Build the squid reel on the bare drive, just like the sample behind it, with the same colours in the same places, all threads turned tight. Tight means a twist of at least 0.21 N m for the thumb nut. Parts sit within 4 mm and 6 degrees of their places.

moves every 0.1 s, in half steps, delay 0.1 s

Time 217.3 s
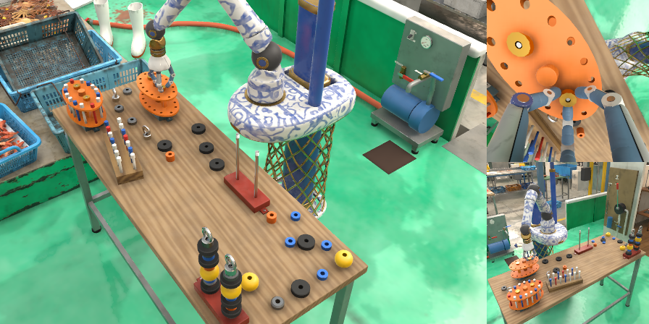C542 R420793695501600501586500449026t500480647i518510647m481510647e476674682

Rt500502499i498499499m503499499
Rt500506497i492496496m508496496
R500500500t500509496i488493494m514493494
R500500500500508500500t500507497i491494495m511494495
R500500500500546500500
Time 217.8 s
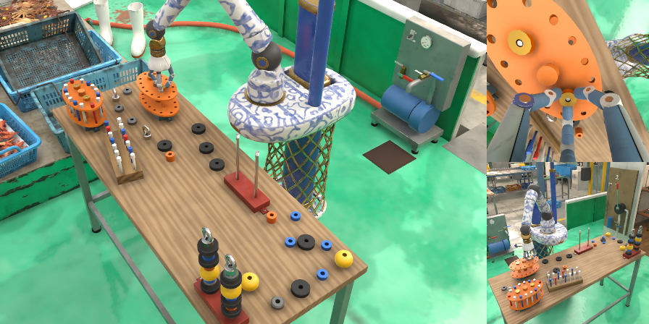C542 R421793694501600501586500449022t500481646i517510646m483510646e476674682

R500500500500588500500t500507497
R500500500500610500500i490496495
R499500502500614500500t500509496i488495494m511492494e492500464
R501498503502614501500t500510496i486494494m512491494
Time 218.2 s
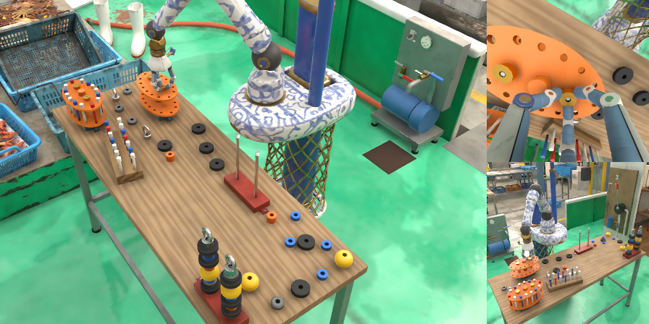C542 R421793694501600500541500409022t500481646i517509646m483510646e475673679

R499498502502616501500i486494493m513491493
R499498502500616500500
R499498502500614500500
R499498502500614500500
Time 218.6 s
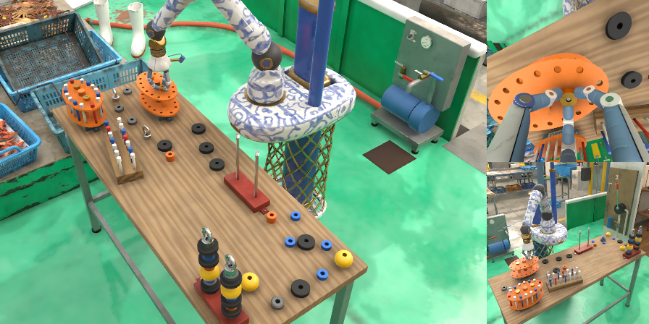C542 R421793694501600500460500408022t500482646i517509646m484510646e473674672

R499498502502616501500
R499498502502616501500
R499498502501614503500i485494493m511490494
R499498502499614502500
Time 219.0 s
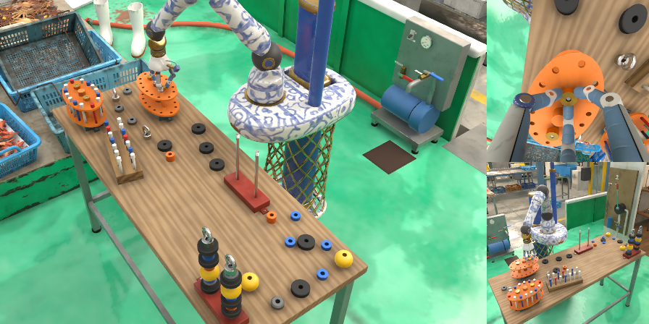C542 R421793694501600501405501468022t500482646i518509646m484510646e472675665

R498498504499614502500e488512462
R498498504500616500500
R498498504502616501500
R498498504502616501500
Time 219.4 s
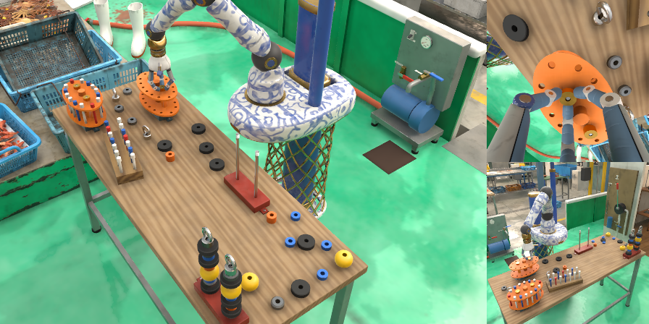C542 R421793694501600500412501548022t500481647i518508646m484509646e469677658

R498498504501614503500
R498498504501614503500t500511494i485496493m510492494
R498498504501616503500
R498498504499616502500
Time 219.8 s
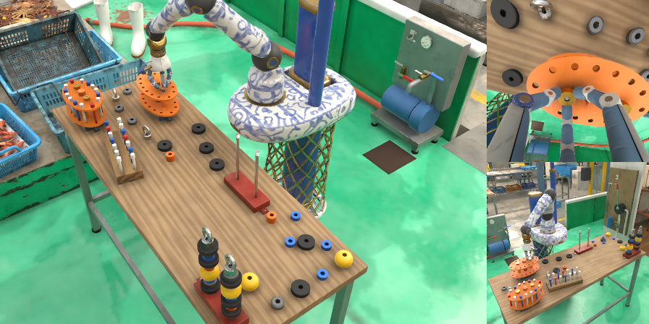C542 R421793694501600500476500597022t500480647i516508646m483508646e467681651

R500498504499614502500i487496494m512494494e487528460
R501498503500614500500
R499498502502616501500i490495495m514494493
R499498502501616503500
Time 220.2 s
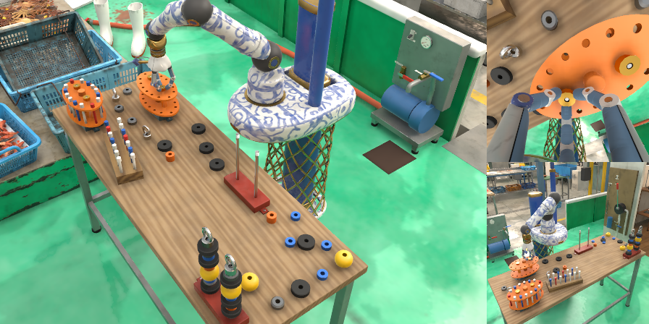C542 R421793694501600500556500583022t500480646i515509646m482508647e464686643

R499498502501614503500
R498498504499614502500
R498498504499608502500t500508497i492495496m511494495
R499498502500570500500t500502499i497498498m504497498e492524479
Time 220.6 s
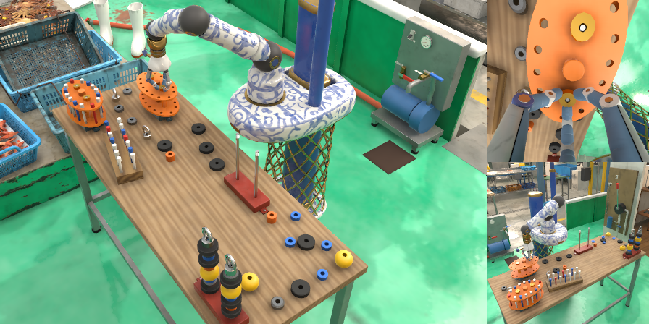C542 R421793694500600500599500516022t500482645i515510646m482510647e462692636

Rt500498500i500499500m500499500
R499498502500502500500t500498500i501500500m499499500
R499498502500488500500t500497500i501500499m499499499
R499498502500452500500i502501499m499499499
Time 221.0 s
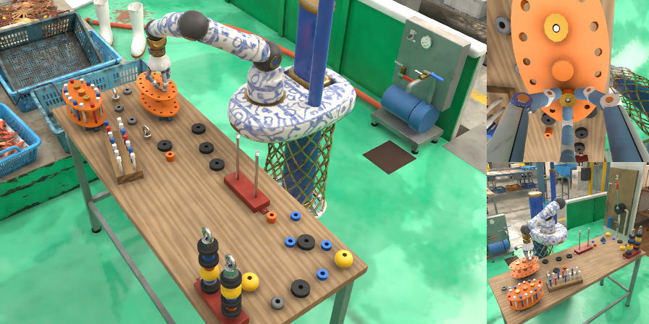C542 R421793694500600500600500496026t500480646i516511646m479511648e461695633

R500498500501412498500t500499500
R502496501501392498500
R502496501501386498500
R502496501501386498500e513470530
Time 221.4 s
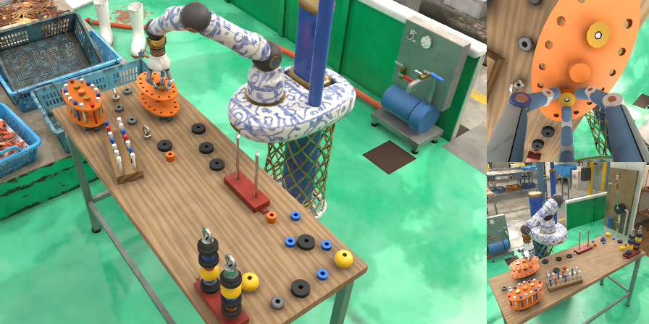C542 R420793695500600501584499554029t500478646i518512645m478510647e463690638

R500496500501386498500
R500496500499388497500
R500498500499388497500
R502500501501386498500
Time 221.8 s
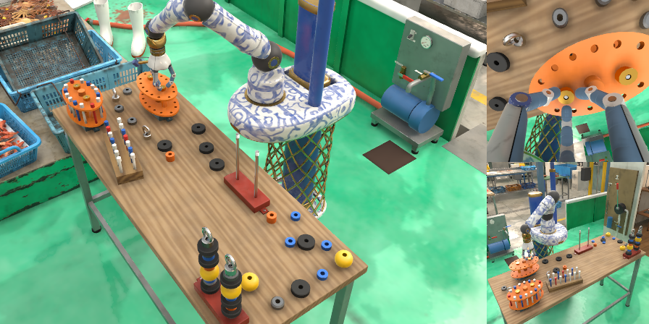C542 R420792695501600501518499598029t500478646i518512645m479510647e466684645

R502500501500386500500
R502500501498388499500
R500500500499388497500e508486532
R498500499501388498500
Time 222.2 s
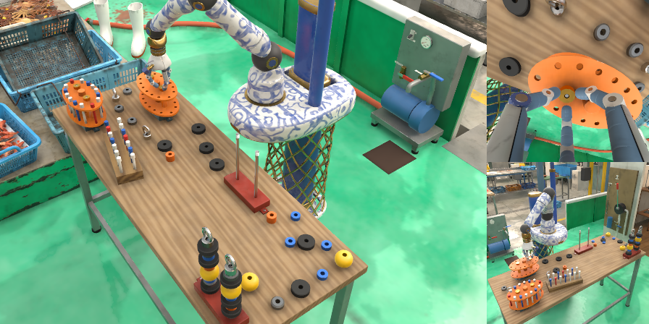C542 R421792695500600500440500580029t500478646i518512645m479510647e469679653

R500500500501388498500
R502500501500388500500
R500500500498386499500
R501500498499386497500
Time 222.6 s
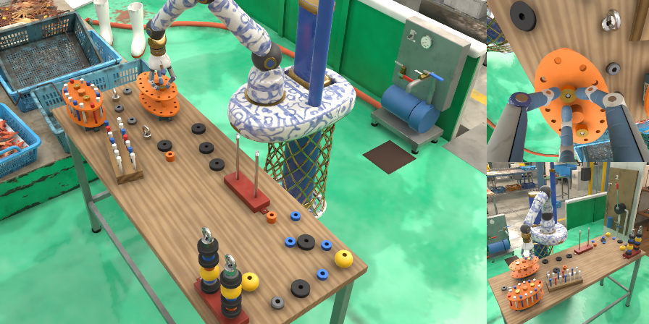C542 R421792695500600501401500512029t500478646i518512645m479510647e471676660

R500500500501388498500
R500500500500388500500
R500500500498388499500e507494525
R500498500500386500500i499499500
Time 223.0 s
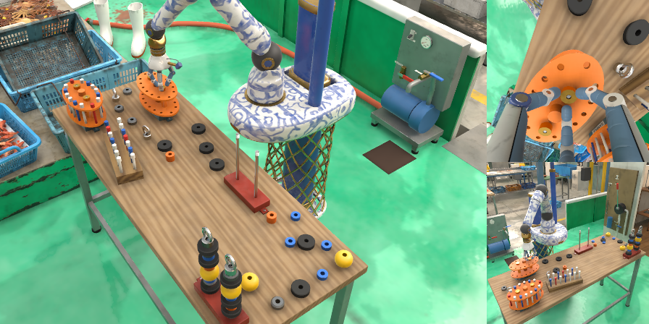C542 R421792694500600500424501435028t500478646i518512645m479510646e473674667

R501500498500386500500
R501500498500388500500
R500502500501388498500
R500504500501388498500
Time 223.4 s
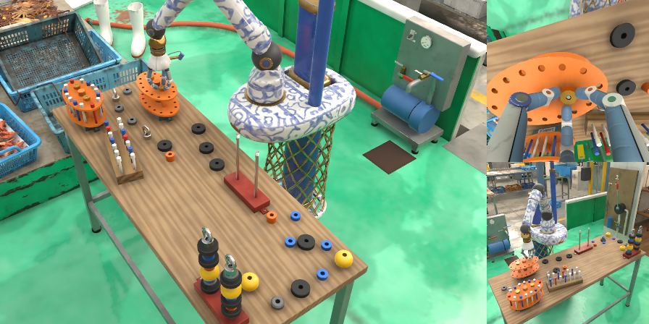C542 R421792694500600501495501400028t500478646i518512646m479510646e474673672

R500504500500386500500
R502504501498386499500
R500504500498394499500t500501501i503500501m503501500
R500502500500432500500t500503501m505499500
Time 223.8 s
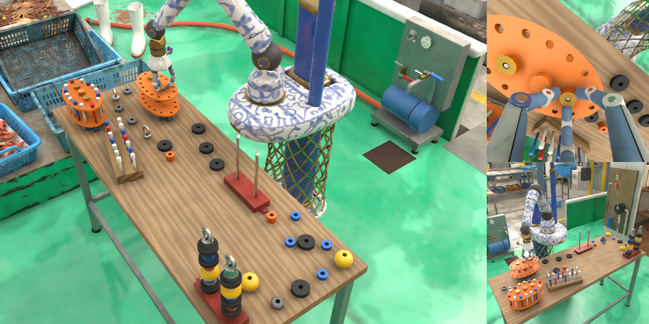C542 R421793695501600501569500428028t500478646i518512646m479510646e476673679

R500500500499472502500t500503501m505499500
Rt500505500m500501500
Rt500501499i499499500m502500499
Rt500504498i494497498m507497497
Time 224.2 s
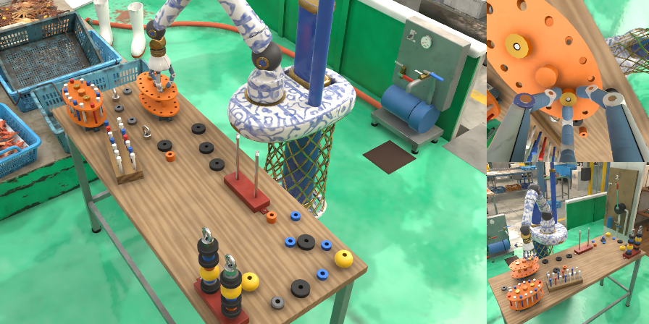C542 R420793695500600500583500445027t500481647i520512646m481510647e476673682

Rt500504498m509496497
R502500501500508500500i495497498m507496497
R502500501501546498500t500505498i495497498m508496497
R502500501501586498500t500506497i494497497m509495496
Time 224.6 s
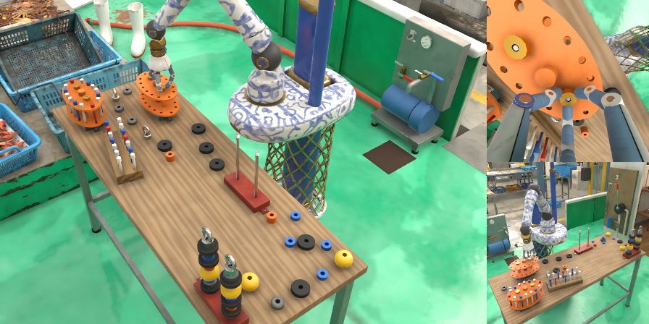C542 R420793694500600500580500440023t500481646i518510646m482510647e476673682

R500500500500606500500t500507497i493497497e491500466
R500498500502610501500t500508497i492497497m510493495
R500498500502612501500t500508497m511493495
R500500500500612500500i491496496m511492494
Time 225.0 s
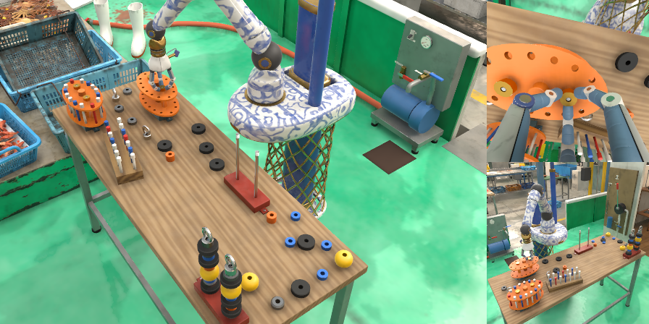C542 R420793694500600501517501401022t500482646i518509646m483510646e474674675

R499500502500612500500
R499498502500612500500i490496496
R499498502500610500500
R500498500500610500500m509492495
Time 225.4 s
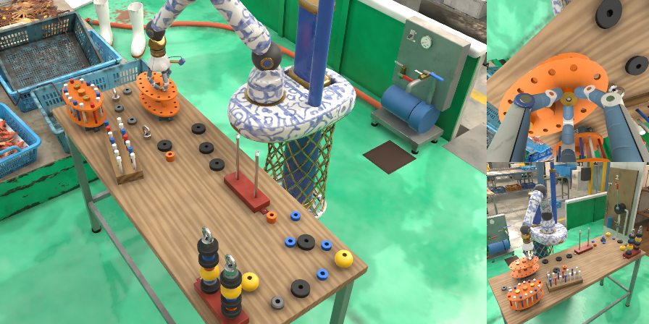C542 R421793694501600500441501420022t500482646i518509646m484510646e473674670

R499498502502610501500
R499498502502612501500
R499498502501612503500e490510463
R497498501501612503500
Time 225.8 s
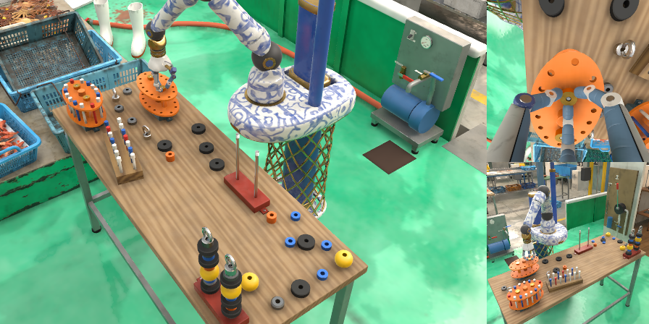C542 R421793694501600500401501487022t500482647i518509646m484510646e471676664

R497498501499610502500i489498495m508492495
R498498504499612502500
R498498504500612500500
R498498504502610501500
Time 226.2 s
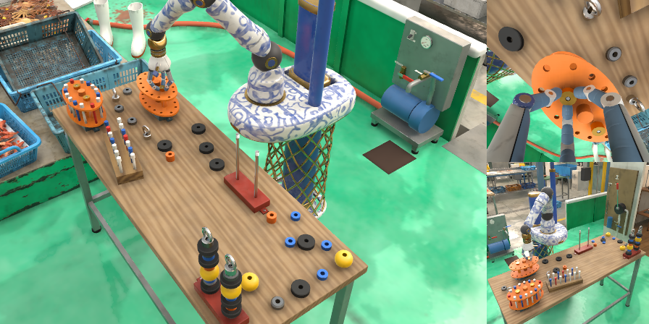C542 R421793694500600500422500562022t500481647i518509646m484509646e469678656

R498498504502610501500
R498498504501612503500e489522460
R498498504501612503500i490499497m507492496
R498498504501608503500
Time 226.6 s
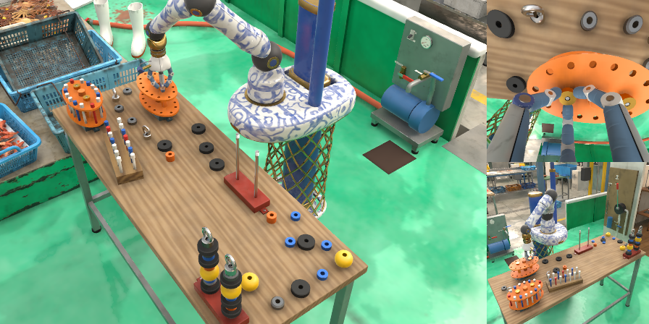C542 R421793694501600500490500599023t500480647i518508645m484510646e467682649

R500500500500486500500
Rt500511495i494499497m507490495
hold
Ri497495498m510493495
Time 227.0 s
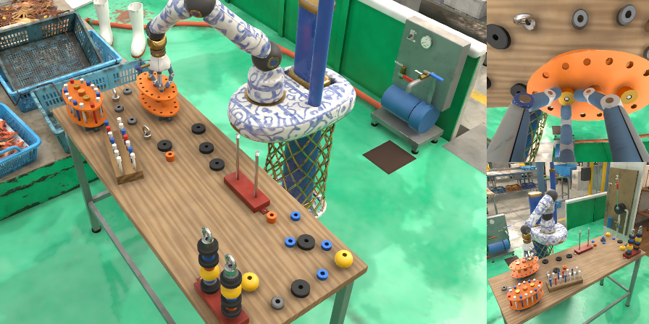C542 R420793694500600500494500600022t500480647i514511645m481507647e466682648

hold
Rt500508497i498495499m509495496
Rt500503499i499498500m503498499
Rt500499500i500501500m499500500
Rt500499500i501501500
Rt500499500m498501500
Rt500498500i502501500m498501500
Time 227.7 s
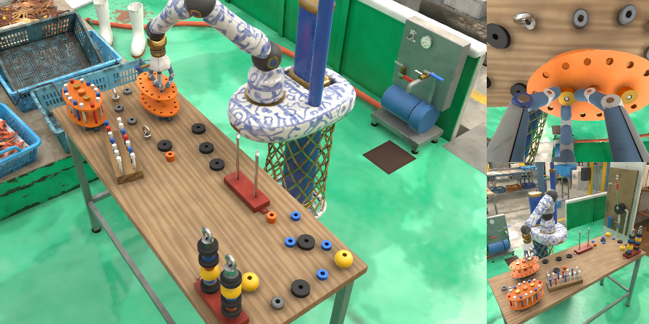C542 R421793694500600500493500600026t500478647i515513645m480508647e466682648

Rt500498499i502501499m497501500
Rm498501500
Ri502500500m499502500
Ri502499501m500502500
R500500500500496500500i503499502m501503500
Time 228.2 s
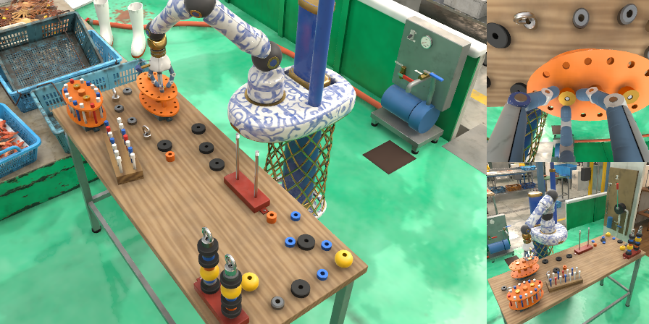C542 R421793694500600500493500600031t500476646i517513645m478509647e466682648

R502498501500470500500
R501496503500438500500i502500501
R501496503501418498500
R499496502501414498500
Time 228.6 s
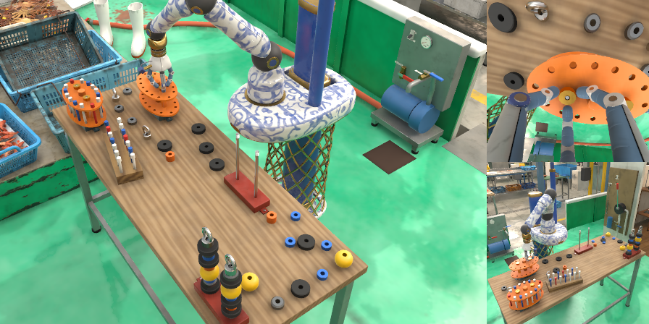C542 R421793694500600500465500594032t500476646i520513646m479512647e467681650

R499498502501416498500e507490525
R501500503498420499500
R502502501498446499500
R502500501500478500500
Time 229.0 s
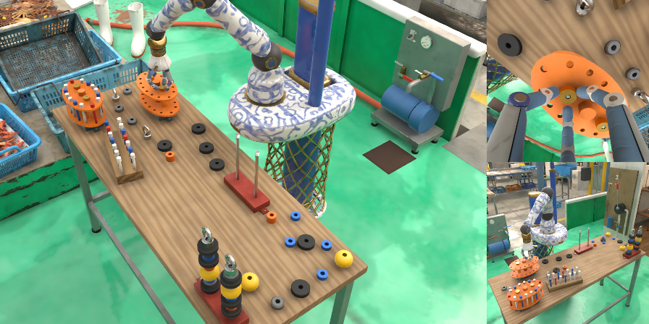C542 R421793695501600500419500558032t500476646i520513646m479512647e469678656

R500500500
R500500500500500500500
hold
R500500500
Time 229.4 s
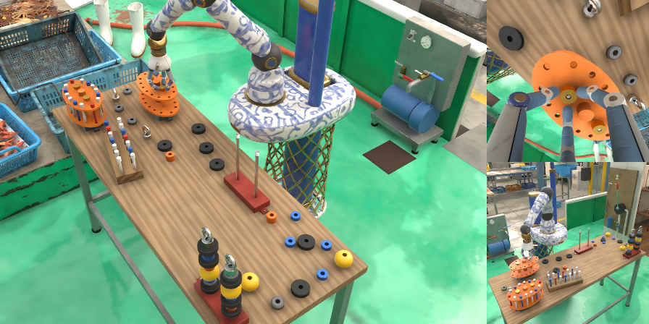C542 R421793695501600500416500555032t500476646i520513646m479512647e469678657

R500504496500502500500
R499510493500504500500t500502500i499499500m503499500
Rt500505500i497497500m505498500
hold
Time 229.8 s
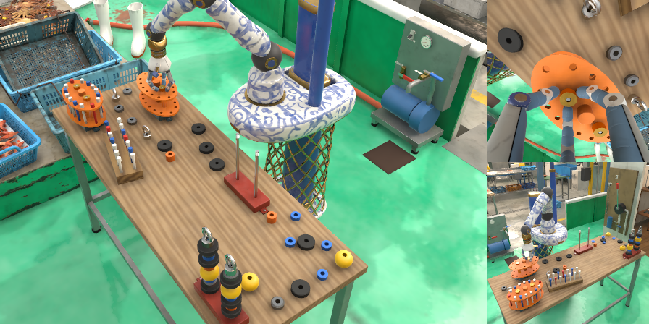C542 R421794694501600500417500556031t500477646i520512646m480512647e469678656

Rt500505500i496497500m505497500
Rt500500501i496498500m502498500
Rt500509496i488493494m513492493
Rt500520489i476486484m525485483
Rt500529482i466481473m535480471
Ri468481474m534481473
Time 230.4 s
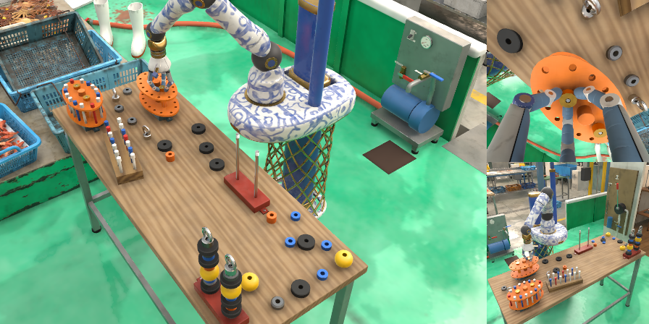C542 R421794694501600500417500556021t500481646i516510646m484509647e469678656

Rt500526484
R500498500
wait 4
R500496500
hold
hold
R500496500500510500500
R500496500500520500500
R500496500500524500500
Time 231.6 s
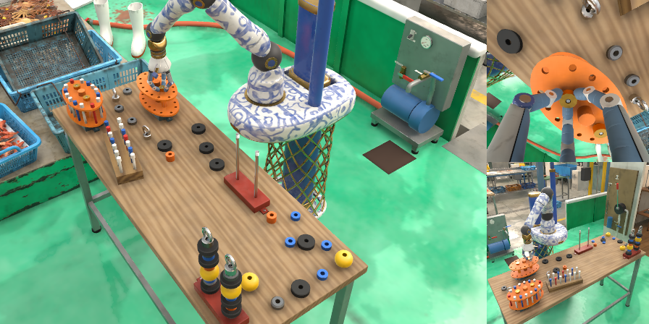C542 R421794694501600500419500558020t500482646i516509645m484509646e469679656

R500496500500524500500
R500496500500524500500
R500496500500522500500
R500496500500514500500i465485475m530478474
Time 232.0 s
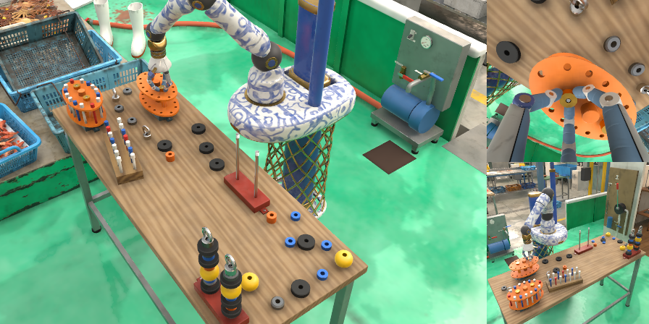C542 R421794694501600500430501571020t500482646i518507646m487511646e468679655

hold
Rt500526484i464487475m528477475
hold
R499496497499502502500
R499496497501512503500i463487474m528476475
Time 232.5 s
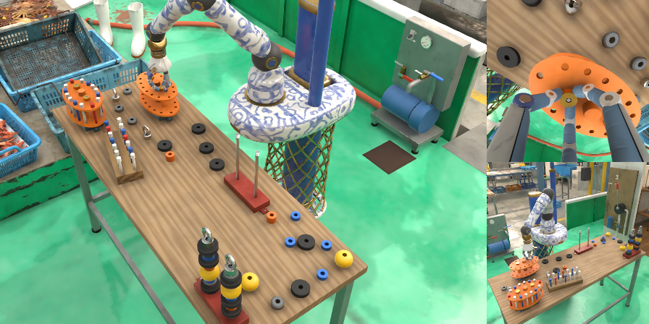C542 R421794694501600500434501575020t500482646i519506646m487512646e468680654

R498496499502524501500
R498496499500530500500i463488474m527475475
R498496499500530500500e496506485
R500496500500530500500i463489474m527474475
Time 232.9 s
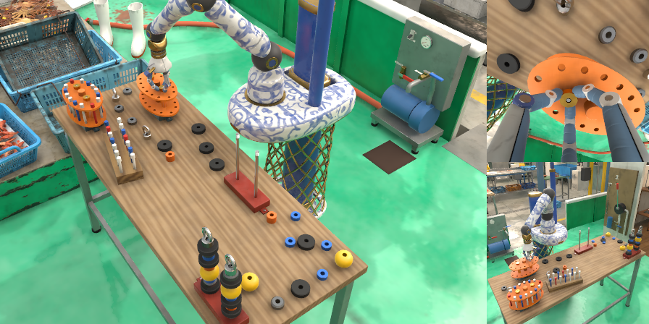C542 R421794694501600500445500583020t500482645i519506646m487512646e468680653

R498496499500528500500
R498496499500518500500t501526484i462490473m526473474
hold
hold
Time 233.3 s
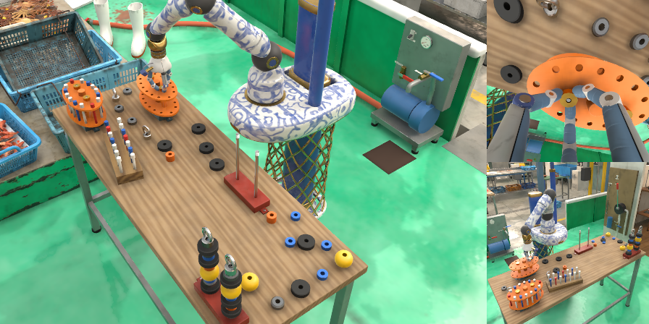C542 R421795694501600500459500591020t500482645i519506646m487512646e467681651

R500496500499500502500t501520489i469489481m523479481
R500496500499496502500t500507497i489497496m508492496
R500494500500490500500t500499500i500501500m499500500
R498494499502488501500t500499500i500501500m499500500
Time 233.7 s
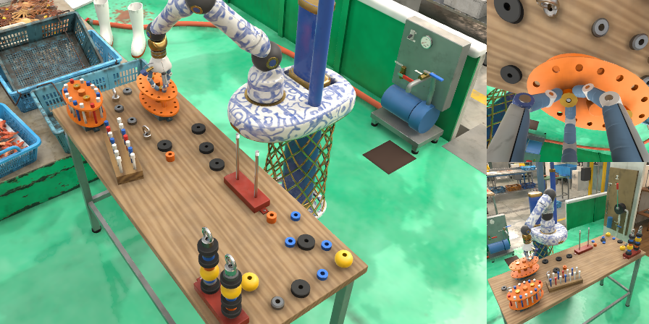C542 R421794694500600500458500591021t500482646i519506646m488513646e467681651

Rt500499499i501501499m499500499
R500496500500498500500t500499499i501501499m499500499
Rt500496500i504503500m495502500
Rt500494501i503504501m493501500
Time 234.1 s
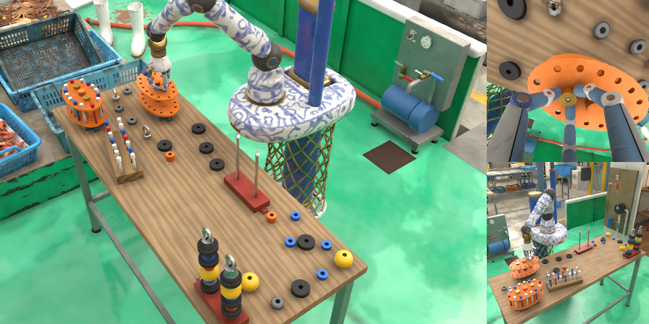C542 R421794694500600500453500588026t500479646i521507646m485514646e468680651

Rt500496501i501504501m494500500
Rm496499500
R502502501i500502500
hold
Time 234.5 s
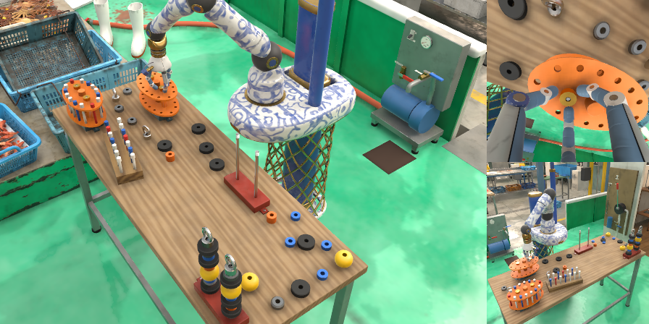C542 R421794694500600500453500588035t500474646i523511647m478514646e468680651

Ri500501500m500499500
hold
hold
R500480500
R495462496500502500500t500503500i498499500m502499500
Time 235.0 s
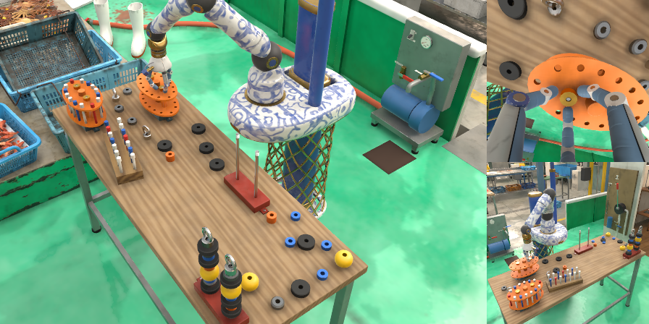C542 R421794694500600500453500588035t500474646i523513646m478513646e468680652

R478454475500510500500t500503499i496498499m503498499
R456460455500520500500t500512495i485491493m515491493
R436484436500530500500t500502500i497499500m503498500
R426508425500536500500t500507497i491495496m509495496
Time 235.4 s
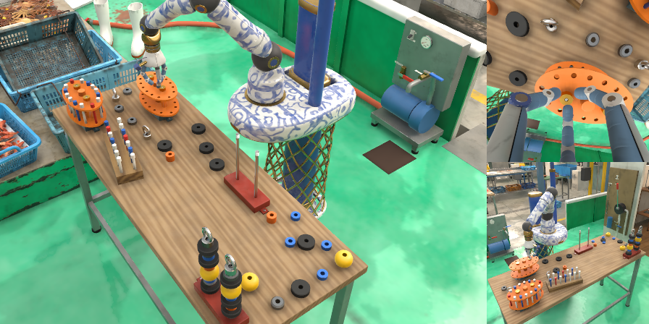C542 R415785688500600500462500593018t500482644i514508643m485508643e470679648

R422520419500540500500t500496503i505503504m495503504e464558447
R420522418499540502500t500502500i496498499m503498499e465560450
R422520419499538502500t500496502i506503503m494503503e465560459
R421518420499538502500e468560469
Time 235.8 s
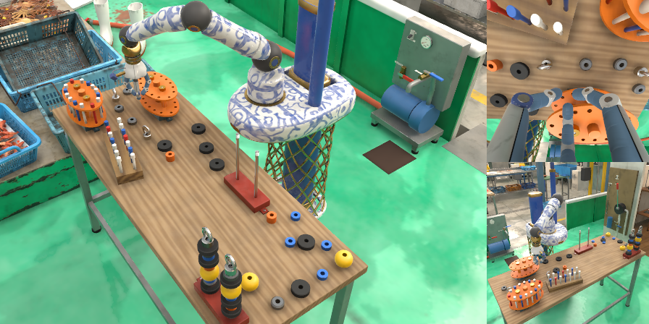C542 R399789671501600501490499599017t500482645i514508645m486508645e464689638

R424520424499538502500t500497501i505503502e467564475
R429522428498534504500e469564480
R450528450498524504500
R471530472497514501500
